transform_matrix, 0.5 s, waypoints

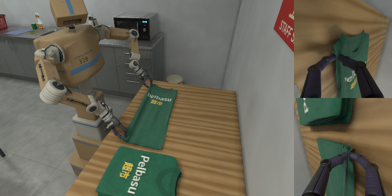R 487 -309 43, 65 0 -76, -76 0 -65, 1, tips 0 6 143, 0 24 144. L 448 306 44, 65 1 -76, 76 1 65, 1, tips 0 -6 143, 0 -24 145. Base. Camera 897 -992 845, -30 77 -56, 94 33 -4
right matrix: 0.004 -0.759 0.651 0.487 -1.000 -0.002 0.003 -0.309 -0.001 -0.651 -0.759 0.043; gripper: 0.001; thumb: 0.000 0.006 0.143; index: 0.000 0.024 0.144
left matrix: -0.010 0.760 0.649 0.448 1.000 0.008 0.006 0.306 -0.001 0.649 -0.760 0.044; gripper: 0.001; thumb: 0.000 -0.006 0.143; index: 0.000 -0.024 0.145
base: 0.000 0.000 0.000

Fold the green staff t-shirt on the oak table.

right matrix: 0.003 -0.761 0.649 0.470 -1.000 -0.003 0.002 -0.309 0.000 -0.649 -0.761 0.035; gripper: 0.000; thumb: 0.000 0.026 0.128; index: 0.000 -0.012 0.127
left matrix: -0.010 0.759 0.651 0.430 1.000 0.008 0.006 0.307 -0.001 0.651 -0.759 0.035; gripper: 0.000; thumb: 0.000 -0.027 0.127; index: 0.000 0.013 0.126
